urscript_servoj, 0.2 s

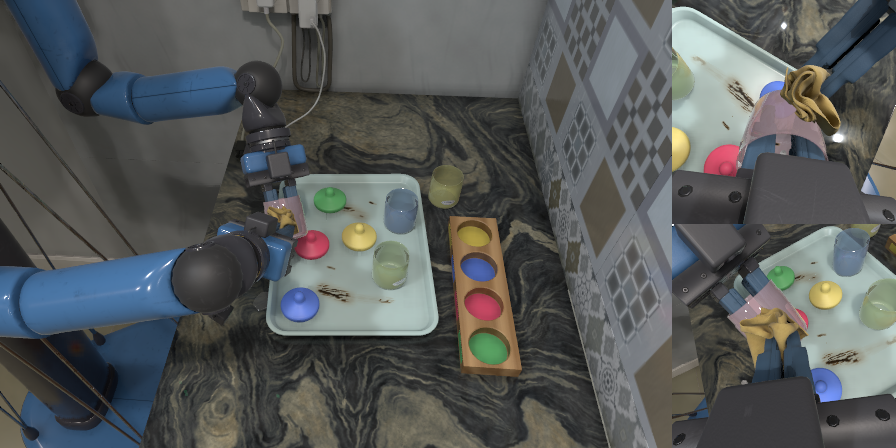R joints -3 -2 108 51 -86 -64, 465 -23 159, 20 79 -58, 96 -28 -5, 7. L joints -9 -3 109 38 -82 -52, 466 15 131, 24 -66 -71, -91 -41 7, 18. Torso joints 799. Base. Camera 588 -517 752, -6 66 -75, 100 8 -1
servoj([-0.0489, -0.0331, 1.8768, 0.8951, -1.4982, -1.1113]) # right
rq_move(236) # right
servoj([-0.1600, -0.0468, 1.8938, 0.6688, -1.4320, -0.9113]) # left
rq_move(206) # left
set_torso([0.799])
set_base([0.000, 0.000, 0.0000])

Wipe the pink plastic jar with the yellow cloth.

servoj([-0.0541, -0.0386, 1.8812, 0.8948, -1.4933, -1.1079]) # right
rq_move(234) # right
servoj([-0.1618, -0.0466, 1.8939, 0.6729, -1.4312, -0.9114]) # left
rq_move(174) # left
set_base([0.000, 0.000, -0.0001])
